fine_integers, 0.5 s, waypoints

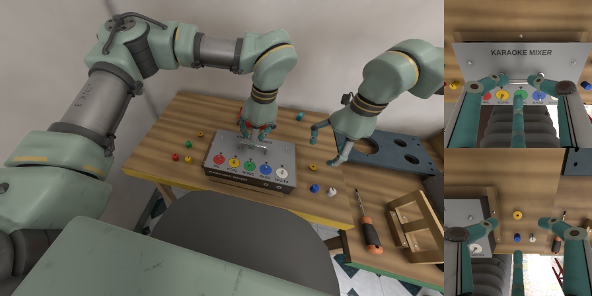R 462 -215 114, 0 0 -100, -50 -87 0, 75, tips 0 -46 146, 40 23 147, -39 23 146. L 445 9 117, 0 1 -100, 50 -87 -1, 37, tips 0 26 146, 23 -13 146, -23 -13 146. Base. Camera 99 17 495, 59 16 -79, 25 -97 0
46171,-21540,11369,-30340,8070,58,7513,0,-4553,14623,3977,2274,14683,-3932,2261,14618,44542,895,11702,-30256,-8123,-16,3654,0,2649,14621,2270,-1261,14631,-2294,-1299,14616,0,0,0

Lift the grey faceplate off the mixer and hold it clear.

46144,-21410,11299,-30353,8071,48,7558,0,-4579,14625,4028,2264,14672,-3961,2290,14621,44289,215,11359,-30309,-8150,3,3659,0,2658,14620,2262,-1244,14633,-2300,-1313,14611,0,-2,-2
